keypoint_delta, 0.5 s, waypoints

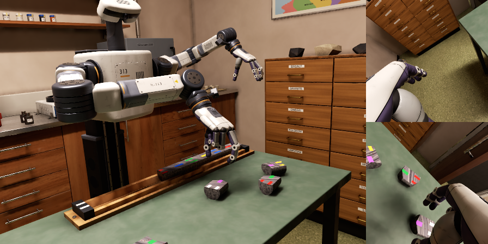R 87 269 788, -8 99 -7, 74 1 -67, 62, tips 15 8 125, 24 85 126, 7 86 126, -10 40 66, -22 39 60. L 283 100 1344, 0 100 0, -78 0 63, 96, tips 15 12 123, 21 -106 124, 4 -106 125, -13 -107 122, -28 -104 102. Base. Camera 366, -1 21 98, 100 6 0

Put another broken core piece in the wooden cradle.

R624522463493500476493497491t500501500i500500500m500500500r500500500l501500500 L500500500500500500500500500 B500500500
